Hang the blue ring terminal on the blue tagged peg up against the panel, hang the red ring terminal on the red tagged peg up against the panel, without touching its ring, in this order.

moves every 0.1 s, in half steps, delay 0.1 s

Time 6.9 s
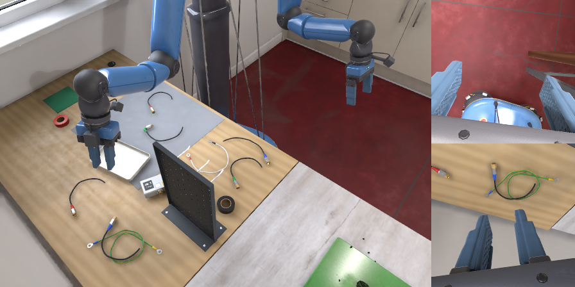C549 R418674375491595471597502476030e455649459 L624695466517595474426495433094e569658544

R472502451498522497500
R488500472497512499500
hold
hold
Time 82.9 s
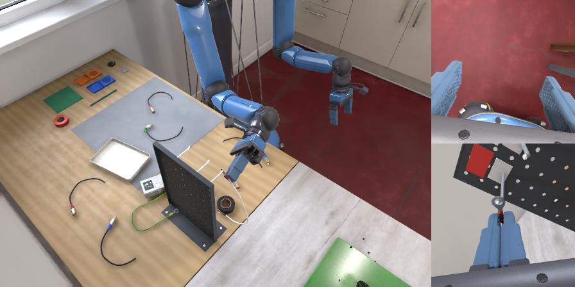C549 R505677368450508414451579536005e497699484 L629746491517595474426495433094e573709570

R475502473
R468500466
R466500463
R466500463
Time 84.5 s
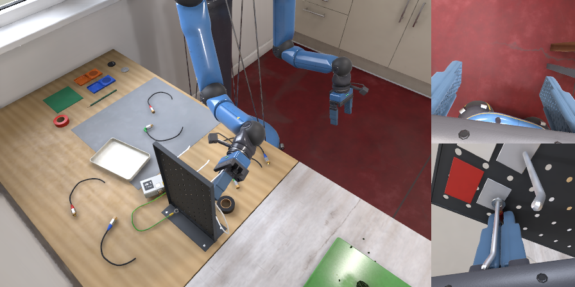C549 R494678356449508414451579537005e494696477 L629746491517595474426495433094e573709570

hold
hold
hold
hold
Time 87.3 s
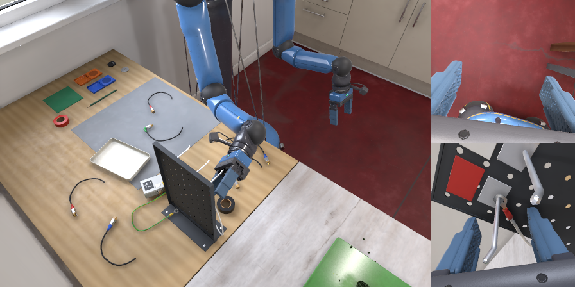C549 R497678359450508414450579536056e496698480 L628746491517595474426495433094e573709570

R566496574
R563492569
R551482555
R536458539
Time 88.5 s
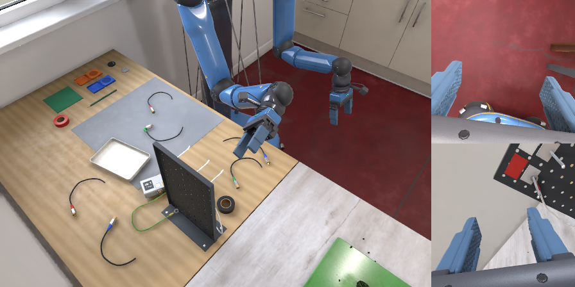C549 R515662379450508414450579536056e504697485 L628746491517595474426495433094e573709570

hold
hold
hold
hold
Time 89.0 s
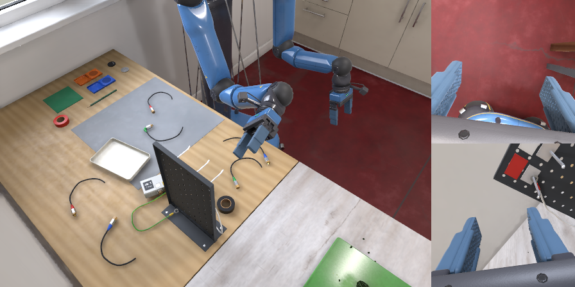C549 R515662379450508414450579536056e504697485 L629746491517595474426495433094e573709570

hold
hold
R500500500
done
